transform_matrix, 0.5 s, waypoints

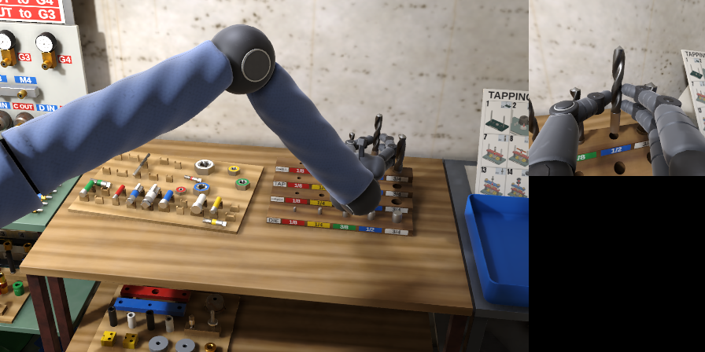R 87 -1301 161, 44 -90 1, -90 -44 -1, 12, tips 0 -18 176, 15 16 178, -15 16 178. Base. Camera -827 -118 967, 64 -56 -53, -66 -76 1
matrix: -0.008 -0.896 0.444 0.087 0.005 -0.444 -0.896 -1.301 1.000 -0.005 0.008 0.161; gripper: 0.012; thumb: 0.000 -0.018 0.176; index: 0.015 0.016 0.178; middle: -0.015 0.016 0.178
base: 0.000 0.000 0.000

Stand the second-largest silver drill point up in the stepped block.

matrix: -0.009 -0.898 0.440 0.087 0.004 -0.440 -0.898 -1.303 1.000 -0.006 0.007 0.158; gripper: 0.000; thumb: 0.000 0.002 0.168; index: 0.015 0.000 0.171; middle: -0.015 0.000 0.171
